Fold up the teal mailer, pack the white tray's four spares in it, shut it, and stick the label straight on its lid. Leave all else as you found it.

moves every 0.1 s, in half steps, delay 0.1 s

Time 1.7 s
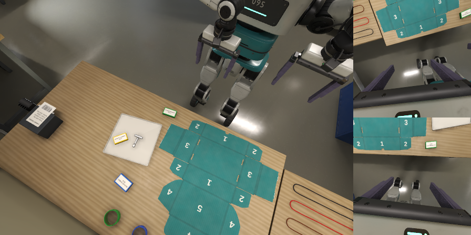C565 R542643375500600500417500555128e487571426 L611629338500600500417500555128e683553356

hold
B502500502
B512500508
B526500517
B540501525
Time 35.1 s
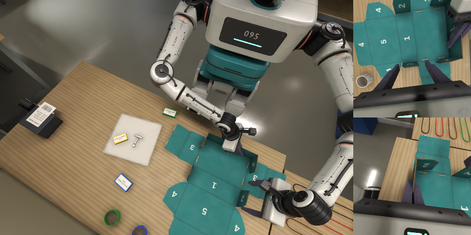C565 R584700295549583474456499410003e489624350 L575681248484598509543499590090e637608296

hold
L501536491497502499500
L505568485e481526501
L507560495
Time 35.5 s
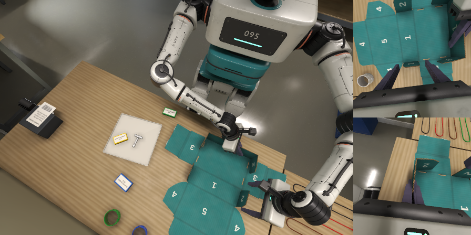C565 R584700295549583474456498410003e489624350 L575683247484599507544500590090e636609296

L508530510
L510508520
L514492525
L517476532
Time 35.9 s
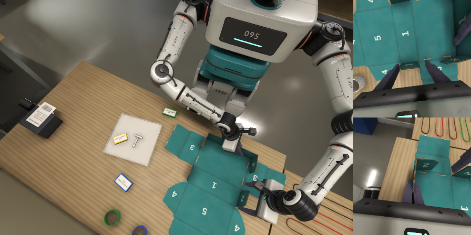C565 R584700295549583475456499410003e489624350 L577692248484599507544501590090e638612297

L520468539502502499491
L523472547
L527480552506500498482
L532498560e548488513
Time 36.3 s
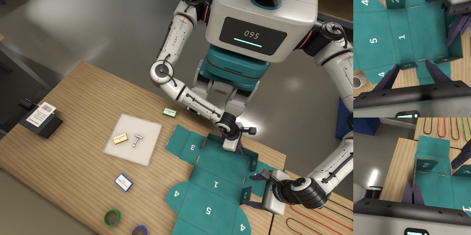C565 R585700296550583476457500410003e489624350 L579684254483598504544504590092e649608298

L532510565509500494478
L535528568
L532540560511502496500
L521546541
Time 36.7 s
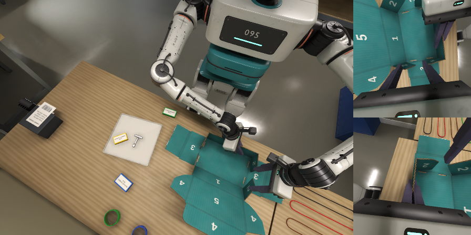C565 R585700296550583476457499410003e490624350 L585680265483598502544506590070e661605302

R497512497503504501521 L508546520
L504544509
hold
hold
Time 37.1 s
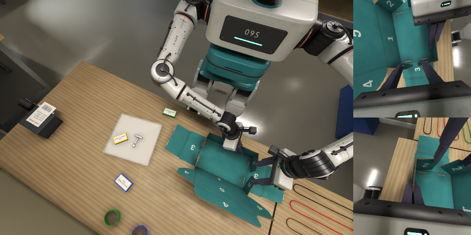C565 R585700296550583475457498410003e490624350 L587681270482598502544506590068e664606303

hold
R492512490
R488504492 L501542504511502496490
R472466500
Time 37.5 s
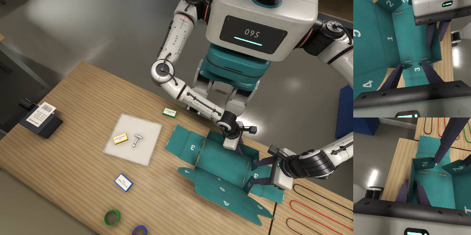C565 R585700297550583475457499410023e490625350 L587681270483598502544506590068e664606303

R455420511503502501500
R445398518503504501500
R435406521507510502497e438434522
R416432527514530503500
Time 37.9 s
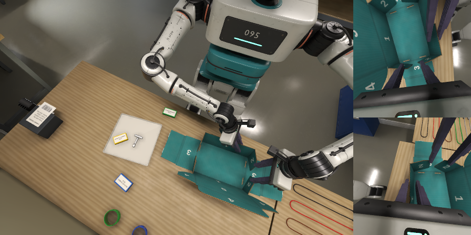C565 R577686299548584475455499411024e480616353 L587682270483598503544505590056e664606303

R396458530522550506494
R383478531524558508500
R378492529524560508490
R375504528527562509500e451472550
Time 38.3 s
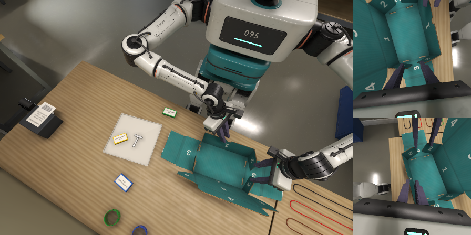C565 R555675306536589472429507430018e466606362 L587682270483598504544504590056e664607303

R375516528527564509496e460478546
R375520528527564509500e463486547
R374522529527564509500e465494548
R374522529527562509500e470490544
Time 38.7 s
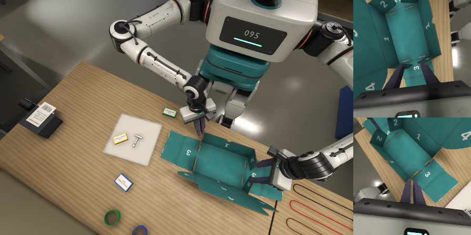C565 R529678313519595477405512473008e456602373 L587682270483598504544504590056e664607303

R380524528527562509492
R394536520525558509500
R411554514523552508500
R436582502517542506500
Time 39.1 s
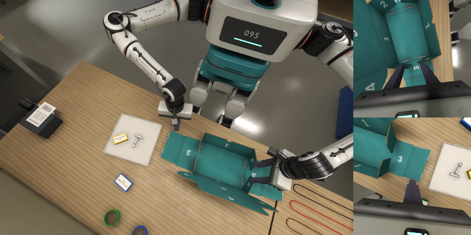C565 R503683319505599490402507521000e451602381 L587682270483598504544504590056e664607303

R461596489513532506500
R482566488508518503500
R495522493
hold
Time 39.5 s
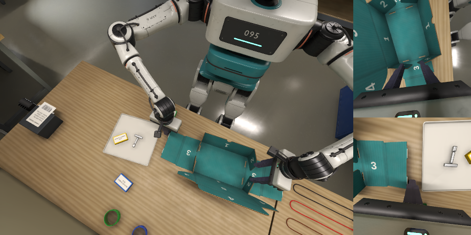C565 R493699319501600500411500545000e453609379 L587682270483598504544504589056e664607303

hold
hold
hold
R500504494
hold
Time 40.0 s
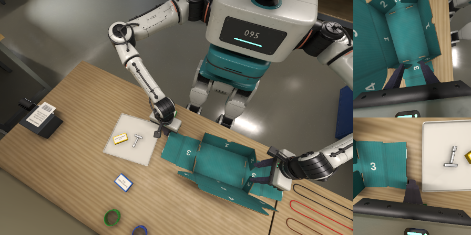C565 R493699319500600500411500545000e453609379 L587682270483598504544504589056e664607303

hold
R500502496
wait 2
R493502481501496502500 L501534504506498498489
R485502467503490501500e512494480 L500534504506494498478
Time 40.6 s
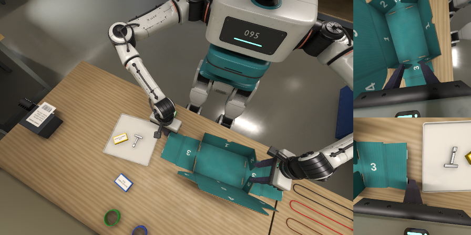C565 R493699319500600499411501545000e453609378 L587682270483598504544504589056e664607303

R481502462502488499500 L500536506504492499500
R481502462500490500500 L500536506502492499469
R482502464500490500500 L501530504502492499500
R485500467500490500500 L499522503500492500495
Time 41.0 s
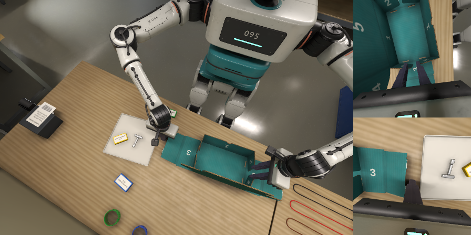C565 R489699312500600500408500538000e456609374 L586684271482598502540505591023e665607303

R490500480501494502500 L499524503499492498500
R497502493 L499520503500494500500
R499502498500500500500 L501522502500494500500
hold
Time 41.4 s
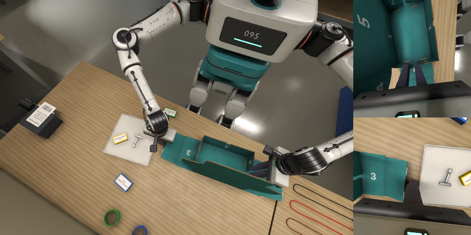C565 R487699307499600501406499533000e458609372 L586685271481598499535508593017e665608304

hold
hold
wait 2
R498502501
hold
